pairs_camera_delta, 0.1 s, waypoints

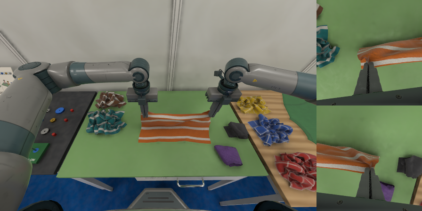R 281 46 614, 0 67 75, 100 -1 0, 2. L -67 48 613, 0 66 75, 100 0 0, 3. Base. Head 0 48. Camera 1467, 0 -67 -75

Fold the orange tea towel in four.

R: position x=+0 y=-4 z=+49 rotation rx=-0.1 ry=-0.3 rz=+0.2 grip=-2 | L: position x=+0 y=-3 z=+49 rotation rx=+0.5 ry=-0.1 rz=-0.2 grip=-3 | base forward=+0 left=+0 turn_left=+0.0 | head pan=+0.2 tilt=+0.0
